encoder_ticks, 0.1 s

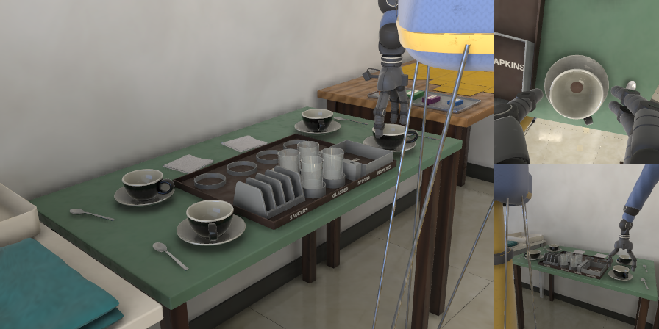R joints 71 103 -128 112 -35 -14 -160, 203 -727 82, -1 0 -100, -34 -94 1, 122, tips 0 -72 177, 15 71 178, -15 72 178. Torso joints 924. Base. Camera 144 954 618, 27 -89 -37, -96 -27 -5
2855,3224,592,3320,1650,1885,224,122,0,-72,177,15,71,178,-15,72,178,924,0,0,2048

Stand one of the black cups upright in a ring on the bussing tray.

2809,3194,596,3304,1695,1888,234,118,0,-69,177,15,69,178,-15,70,179,924,0,0,2048
